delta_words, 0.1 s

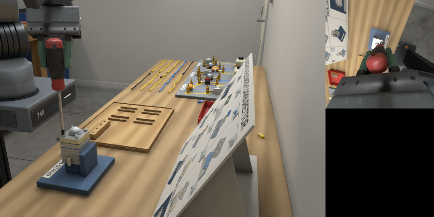R -208 140 611, 4 95 -32, -99 -1 -17, 33. Base. Camera 1221, 0 36 93, 100 -1 0

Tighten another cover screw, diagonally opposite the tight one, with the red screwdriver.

R right 4 down 1 near 1 cw 27 tipright 1 close 33 B500500500
